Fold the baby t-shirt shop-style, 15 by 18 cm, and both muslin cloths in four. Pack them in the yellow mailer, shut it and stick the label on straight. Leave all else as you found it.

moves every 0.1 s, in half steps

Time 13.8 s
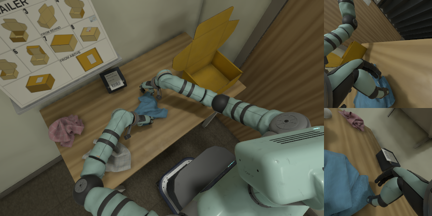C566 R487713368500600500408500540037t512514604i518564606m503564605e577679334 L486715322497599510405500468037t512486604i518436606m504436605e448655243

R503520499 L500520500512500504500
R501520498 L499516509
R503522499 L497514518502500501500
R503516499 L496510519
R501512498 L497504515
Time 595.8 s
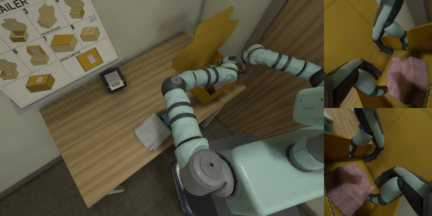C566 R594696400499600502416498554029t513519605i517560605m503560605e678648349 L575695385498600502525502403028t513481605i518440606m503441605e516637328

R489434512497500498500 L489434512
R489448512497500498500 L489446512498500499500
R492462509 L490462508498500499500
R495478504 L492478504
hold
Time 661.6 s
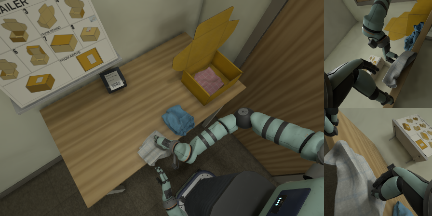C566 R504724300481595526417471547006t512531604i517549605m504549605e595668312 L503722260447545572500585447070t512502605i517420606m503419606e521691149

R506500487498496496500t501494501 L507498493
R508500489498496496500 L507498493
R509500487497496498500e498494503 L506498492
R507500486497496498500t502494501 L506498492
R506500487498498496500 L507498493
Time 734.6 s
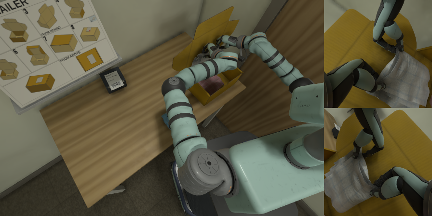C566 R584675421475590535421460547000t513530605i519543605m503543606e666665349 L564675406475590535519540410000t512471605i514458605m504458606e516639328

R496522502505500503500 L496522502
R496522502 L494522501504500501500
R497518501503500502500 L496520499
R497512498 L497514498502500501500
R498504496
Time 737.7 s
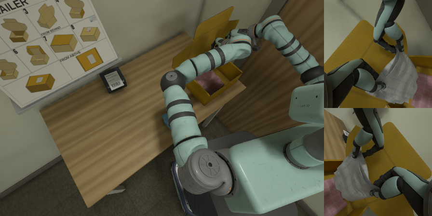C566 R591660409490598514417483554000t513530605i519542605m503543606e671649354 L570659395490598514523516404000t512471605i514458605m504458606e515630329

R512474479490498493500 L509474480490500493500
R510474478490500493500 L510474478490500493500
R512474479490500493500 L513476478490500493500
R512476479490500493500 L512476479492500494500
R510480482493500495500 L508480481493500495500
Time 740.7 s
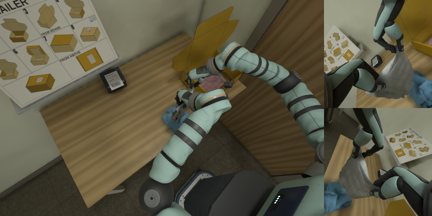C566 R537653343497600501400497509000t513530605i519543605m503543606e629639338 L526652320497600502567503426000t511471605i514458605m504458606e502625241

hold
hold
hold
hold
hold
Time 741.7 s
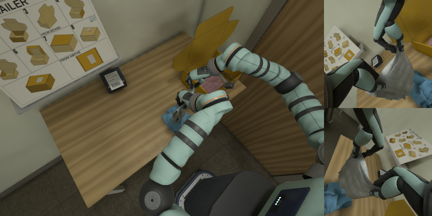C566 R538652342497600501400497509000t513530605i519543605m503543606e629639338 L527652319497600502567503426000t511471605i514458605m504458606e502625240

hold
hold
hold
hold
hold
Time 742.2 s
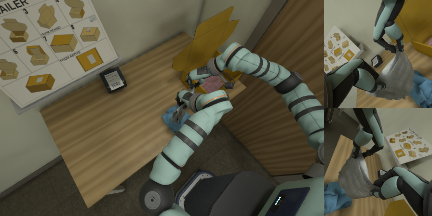C566 R538652342497600501400497509000t513530605i519543605m503543606e629639338 L527652319497600502567503426000t511471605i514458605m504458606e502625240

hold
R493498493500502500500 L492498494500502500500
R486498488502504501500 L481498489502504501500
R478500482502508501500 L470500487502508501500
R470502479502510501500 L461504485502510501500
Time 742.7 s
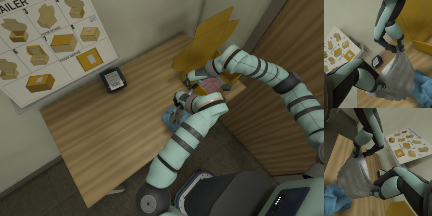C566 R535652340496600502401496512000t513530605i519543605m503543606e626639337 L523652318497600502564504423000t511471605i514458605m504458606e499627238

R469504478502510501500 L460506484502510501500
R468504480503510502500 L461506485502510501500
R469506481503510502500 L462506488502510501500
R471506482502510501500 L460506487502510501500
R471508482502510501500 L462508488502510501500
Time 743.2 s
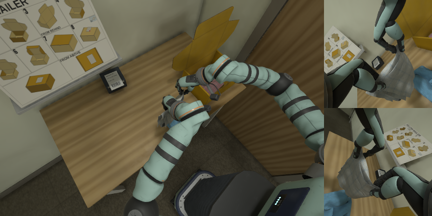C566 R526655335496600504403495522000t513530605i519543605m503543606e619640336 L512655315496600504556506417000t512471605i514458605m504458606e492631230

R469508481503510502500 L463510487502510501500
R471510482503510502500 L462510488503510502500
R470510484502510501500 L464510489502510501500
R471510485502510501500 L465510490501510503500
R471510485503510502500 L465512490502510501500
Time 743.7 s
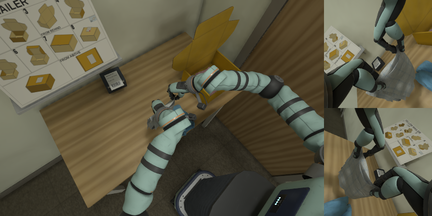C566 R518658331495600506405493531000t513530605i519542605m503543606e611641334 L501658312495600506548508412000t512471605i514458605m504458606e487636223

R471512485503510502500 L465512490502510501500
R473512486502510501500 L465512490503510502500
R473512486502510501500 L467514492503510502500
R473512486502510504500 L467514494502510501500
R472514488504508505500 L466514493502508504500
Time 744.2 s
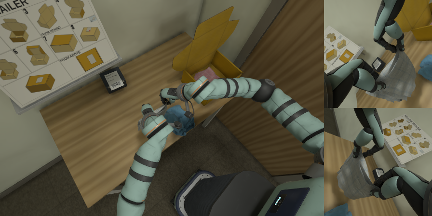C566 R510663328494599508409491540000t513530605i519542605m503543606e603643330 L491663311494599508539510408000t512471605i514458605m504458606e484640216

R469516488504506505500 L466514493505506506500
R468516487505506506500 L463516494507506505500
R466518489507506505500 L462518495507506505500
R465520490507506505500 L462520495505506506500
R467520492507506507500 L462520495505506506500
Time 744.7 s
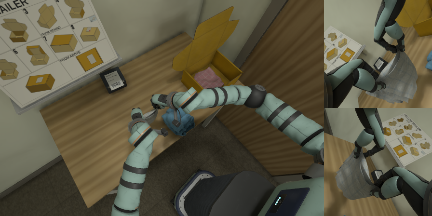C566 R501668325491599513412486545000t513530605i519543605m503543606e596646325 L482668310490599513533516407000t512471605i514458605m504458606e482645210

R469522493507506507500 L463522497505506506500
R470522494505506506500 L468524497507506505500
R476524493505506506500 L473524496507506505500
R480526494505504506500 L478526497507504507500
R488526496507504505500 L487526498507504507500
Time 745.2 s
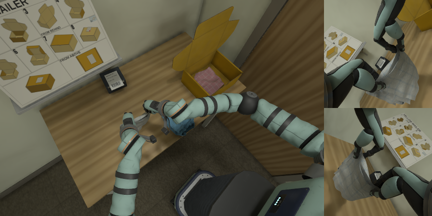C566 R492675324486597519415478549000t513530605i519543605m503543606e590650320 L472675309486597519527522406000t512471605i514458605m504458606e482649205

R495528497508506506500 L494528498505504506500
R501532496507504507500 L501530496508504506500
R505534493509500508500 L507536493510502507500
R510538490510500507500 L508538491510500507500
R511536488510500507500 L510536490510500507500
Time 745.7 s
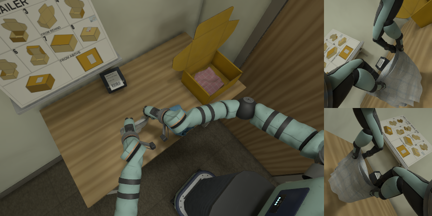C566 R491685323481594526418470549000t513530605i519543605m503543606e591657318 L471685308481594527522531407000t512471605i514458605m504458606e484657200

R512536486511500508500 L512534486511500508500
R514534483513500509500 L514534483513498509500
R516532480513500509500 L516532480513498509500
R518530478512500511500 L518530478513500509500
R518530478512502511500e514526490 L519530477513500509500
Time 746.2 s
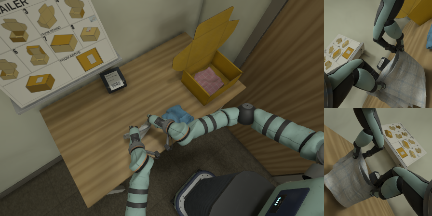C566 R494696318472588538422456545000t513530605i519543605m503543606e596666315 L474696304472588538520544412000t512471605i514458605m504458606e489669193

R519528477513502509500 L517530475513500509500
R519528477513500509500 L519528477514500507500
R517528475513500509500 L519528477514498507500
R520528475512502511500 L520526475515498510500
R520526475512502511500i497489496 L518526474515498510500
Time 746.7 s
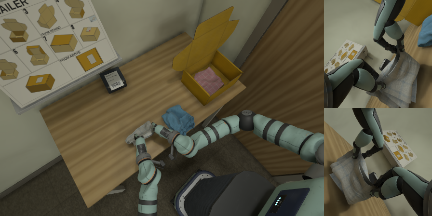C566 R498703313465581547426445540000t513530605i519543606m503543606e600674311 L478703298466581548517555418000t512471605i514458605m504458606e498682183

R520526475515502510500 L521526473513498509500
R520524475515502510500 L521526473513498509500
R519524472512500511500 L518524474516498509500
R519524472512500511500e508520481 L518524474516500509500
R522524472513502509500e506518480 L521524473513500509500
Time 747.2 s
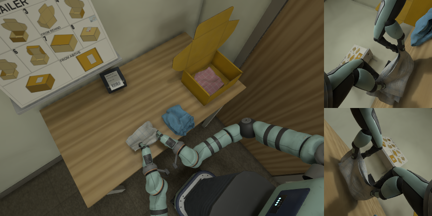C566 R503711306458571557433433533000t512530605i516543606m503543605e604681305 L483710291458570557512567427000t512471605i514458605m504458606e515694175

R522522472513502509500 L522522472513498509500
R522522472510500510500 L522522472514498507500
R522520472510500510500 L522522472513498509500
R522520472512502511500 L522520472513500509500
R521520470512502511500 L521520470511500508500
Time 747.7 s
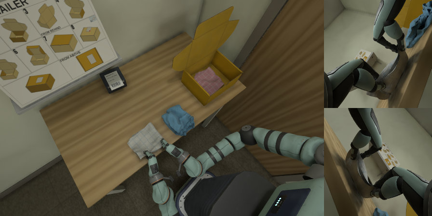C566 R509717299452560565440424526000t512530605i516543606m503543605e607687298 L489717284453559565507576436000t512471605i514458605m504458606e540703173

R522518469511500508500 L522520469511498508500
R523518470510500507500 L522516469513498506500
R523516470509500508500 L522514469511498505500
R522514469509500508500 L523514470510498507500
R517510475507502505500e503508482 L520510475508500506500e528498495
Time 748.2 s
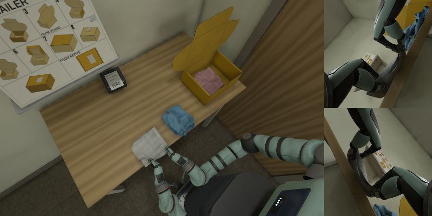C566 R515722291448549570447417519000t512530605i516543606m503543605e610692291 L495722276448549570502583444000t512471605i514458605m504458606e561703176

R513506482505502503500 L513504482506500502500e510498490
R507502490 L506500492
hold
L503498499
hold
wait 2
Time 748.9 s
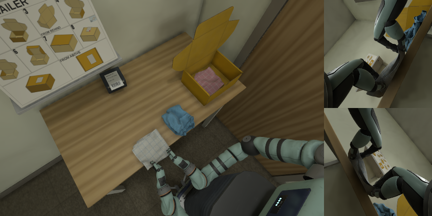C566 R517724288447546572449415517000t512530605i516543606m503543605e610693289 L497724273447546572501585447000t512471605i514458605m504458606e562703174

hold
hold
R503498502 L502498501
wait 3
Lt502484495i502511496m500503498
Lt502492497i503502499m499497499
Lt501502499i502492500m499489500
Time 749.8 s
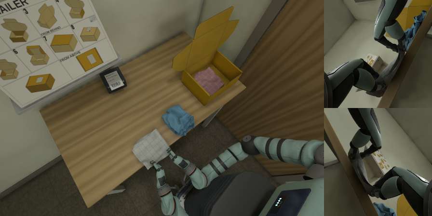C566 R517724288447546572449415517000t512530605i516543606m503543605e610693289 L497724273447546572501585447002t512471605i516458605m504457605e562703175

Lt501505499i502485501m500487500
Lt500506499i502483500m500488500
Lt500505500i501490499m500494500
Li501498499m500498500
hold
hold
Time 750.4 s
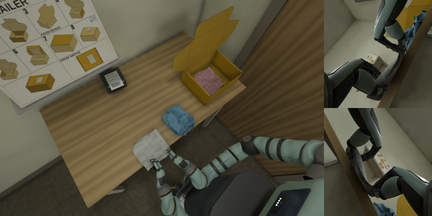C566 R517724288447546572449415517000t512530605i516543606m503543605e610693289 L497724273447546572501585447021t513477604i518444605m503444605e562703175

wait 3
L499496497
L498496496
L495498494e485502490
L491498492
L490496490
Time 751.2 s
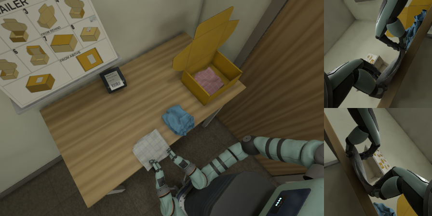C566 R517724288447546572449415517000t512530605i516543606m503543605e610693289 L496724272447546572501585447020t513477604i518444605m504444605e560703173

L490496490
L491496492501500503500
L491496492
L490496490
L490498490
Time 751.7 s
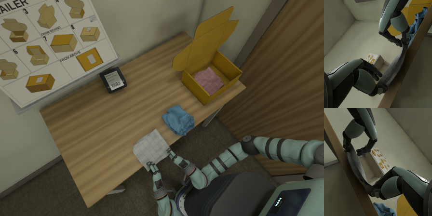C566 R517724288447546572449415517000t512530605i516543606m503543605e610693289 L493724270447545572500585447020t513477604i518444605m504444605e558703171

L493498493
L496496495
hold
hold
hold
Lt500494500i500504500m500505500
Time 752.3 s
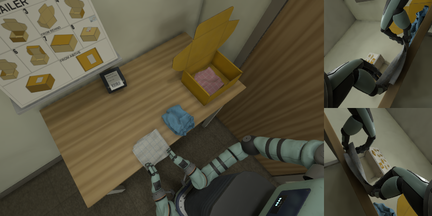C566 R517724288447546572449415517000t512530605i516543606m503543605e610693289 L491724268447545572500585447020t513477604i518444605m504444605e557703170

hold
Lm500505500
Lt500495500i500504500m500505500
Lt500496500i500504500m500505500
Lt500496500i500504500m500505500
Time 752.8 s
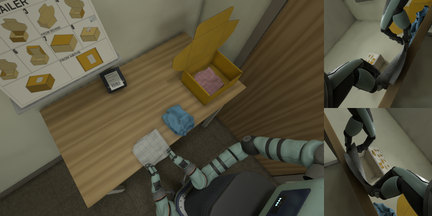C566 R517724288447546572449415517000t512530605i516543606m503543605e610693289 L491724268447545572500585447005t513469605i518451605m504452606e557703170

Lt500495500i500504500m500506500
Lt500495500i500504500m500506500
Lt500495500i500504500m500506500
Lt500494500i500505500m500506499
Lt500492499i499506499m500506499
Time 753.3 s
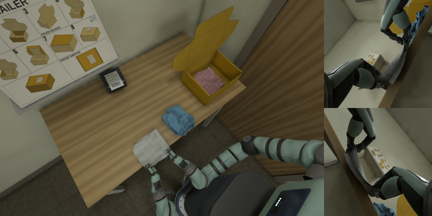C566 R517724288447546572449415517000t512530605i516543606m503543605e610693289 L491724268447545572500585447000t512468606i518453606m503457607e557703170

Lt500496499i499507499
Li499508498
Lt501487497i499506498m501505497
Lt502481495i499508497m501506496
Lt502475492i499510495m501508495
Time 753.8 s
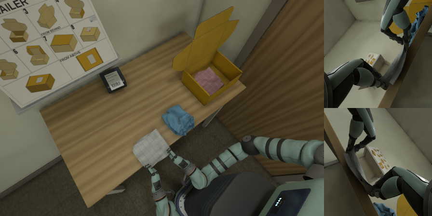C566 R517724288447546572449415517000t512530605i516543606m503543605e610693289 L491724268447545572500585447000t512468606i518456606m503457607e557703170

Li499512495
hold
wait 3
Lm501510495
hold
hold
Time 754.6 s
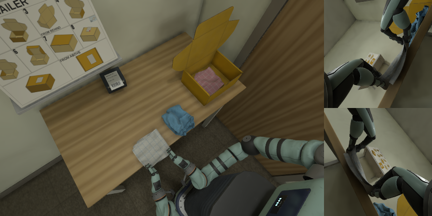C566 R517724288447546572449415517000t512530605i516543606m503543605e610693289 L491724268447545572500585447000t512467606i518455606m505457608e557703170

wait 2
Rt502517494i501491496m500497498
Rt502507497i501500499m500504499
Rt501496499i501510500m500511500
Rt500491499i500513500m500513500
Rt500489500i500513499m500512500
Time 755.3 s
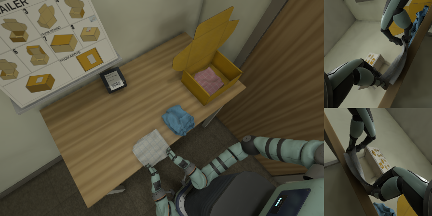C566 R517724288447546572449415517009t513528604i517550606m503551605e610693289 L491724268447545572500585447000t513467606i518455606m505457608e557703170

Rt500493500i500508499m500506500
Ri500503500
hold
Ri500499500m500499500
Ri500499500
Rt500501500
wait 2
R505496496
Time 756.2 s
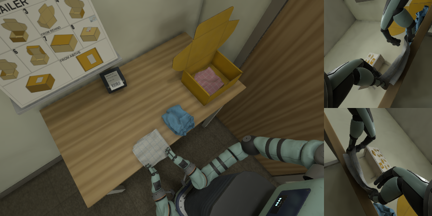C566 R517724288447546572449415517022t513522604i517557605m503556605e610693289 L491724268447545572500585447000t513467606i518455606m505457608e557703170

R508498491500498500500
R515498489
R520498489
R522498489
R523500492
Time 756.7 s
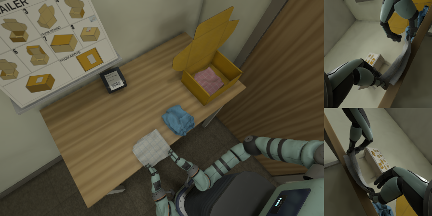C566 R521724285447546571449415516021t513522604i517557605m503556605e613694289 L491724268447545572500585447000t513467606i518455606m505457608e557703170

R522498493
R522498493
R522498496
R523498499
R524496500
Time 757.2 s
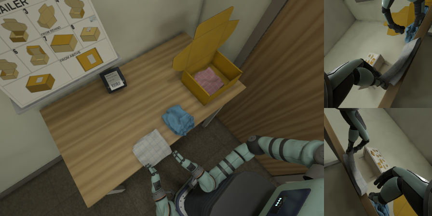C566 R527724284447546571449416516021t513522604i517557605m503556605e618696290 L491724268447545572500585447000t513467606i518455606m505457608e557703170

R524496500
R520498502
R513498502
R507498500
hold
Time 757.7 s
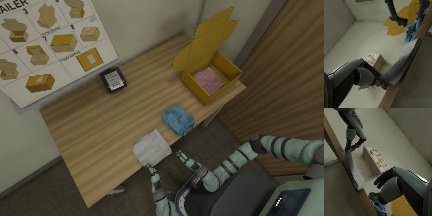C566 R531724285447546571449415516021t513522604i517557605m503556605e622696292 L491724268447545572500585447000t513467606i518455606m505457608e557703170

hold
L501492503498500499500
L501486506
L502482508497502498500
L502478511497502498500
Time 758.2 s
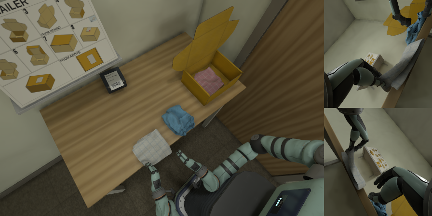C566 R531724285447546571449415516021t513522604i517557605m503556605e622696291 L491721270448547571501584446000t513467606i518455606m505457608e555703169

L503478514497500498500
L504478515495500497500
L505478513495500497500
L507480515497500498500
L509482516497500498500
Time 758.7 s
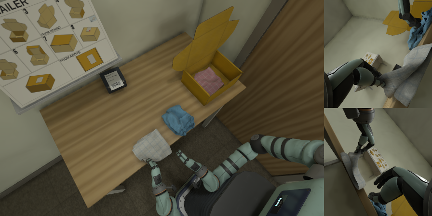C566 R531724285447546571449415516021t513522604i517557605m503556605e622696291 L492716274449551569504582442000t513467606i518455606m505457608e551703168

L510484517497500498500
L512484521
L514484522498500499500
L516484523497500498500
L515486520497500498500
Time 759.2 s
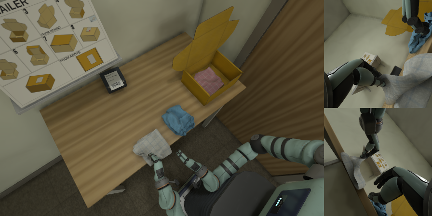C566 R531724285447546571449415516021t513522604i517557605m503556605e622696291 L495713280450554568505580440000t513467606i518455606m505457608e548703170

L513490516497500498500
L509492511
L507498505
L504506501502502501500
L503518495503500502500
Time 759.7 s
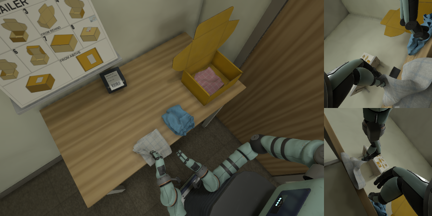C566 R531724285447546571449415516021t513522604i517557605m503556605e622696291 L497713283451555568505580440000t513467606i518455606m505457608e547703172

L503524492505500503500
L505524493505500503500
L504522491505500503500
L501518488505500503500
L499516487505500503500
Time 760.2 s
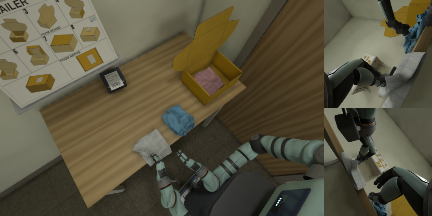C566 R531724285447546571449415516021t513522604i517557605m503556605e622696291 L497720281449550570503582443000t513467606i518455606m505457608e557703176

L494514484505500503500
L491512482505500503500
L493510483505500503500e496500495
L495504487e493500493
L498500492e498500496
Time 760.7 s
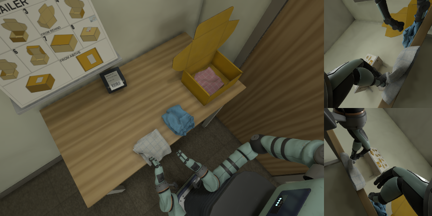C566 R531724285447546571449415516021t513522604i517557605m503556605e622696291 L495723277448546572500584447000t513467606i518455606m505457608e557703175

hold
hold
hold
Rt500494500i500506500m500506500
Rt500488500i500511500m500512500 L500498500
Rt500483500i500516500m500517500
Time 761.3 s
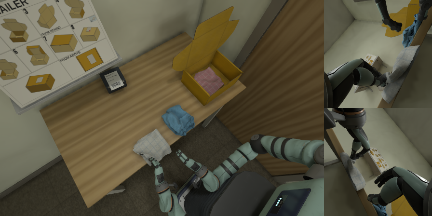C566 R531724285447546571449415516035t513516604i517564605m503564605e622696291 L495723276448546572501584446000t513467606i518455606m505457608e558703175

Rt500481500i500518500m500518500
Rt500483500i500517500m500516500
Rt500488500
hold
hold
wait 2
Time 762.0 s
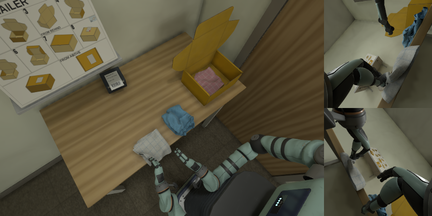C566 R531724285447546571449415516075t513495605i518583605m503582605e622696291 L495723276448546572501584446000t513467606i518455606m505457608e558703175

R497498498
R491500496
R485502494e480498494 L500496500
R481502492e474498492 L499496502
R480502494
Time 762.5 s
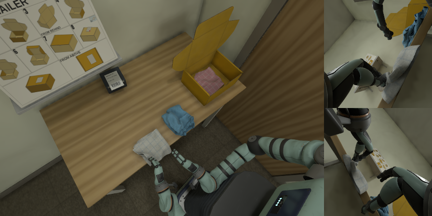C566 R527725284447545572449415516075t513495605i518583605m503582605e619696290 L495723277448546572501584446000t513467606i518455606m505457608e557703175

R481502496 L499498502
R481502496 L501496503502498501500
R483504500502502501500 L501496503e494502501
R486504503
R488502504 L499496502
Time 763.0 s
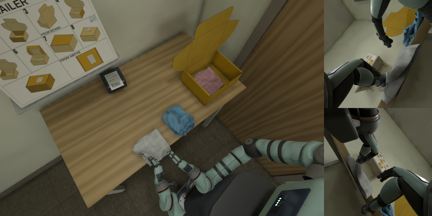C566 R523727284447545572450415516075t513495605i518583605m503582605e614696287 L494723277447545572501585447000t513467606i518455606m505457608e556704176

R487502505
R487504508 L499498502
R489504509 L499498502
R488502511 L499496502
R486502512
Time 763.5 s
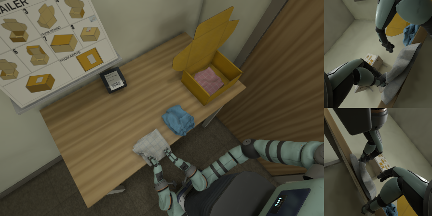C566 R518728286447545572450415516075t513495605i518583605m503582605e610695286 L494723278447545572501585447000t513467606i518455606m505457608e556704176

R486504512 L499496502
R487504515
R487504515 L501498503
R489502512
R493500510
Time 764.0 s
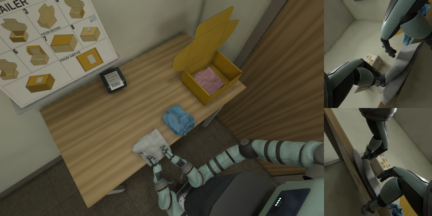C566 R514730290447545572450415516075t513495605i518583605m503582605e607694285 L493723279447545572501585447000t513467606i518455606m505457608e555704177

hold
hold
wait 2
L500498500
L500500500
hold
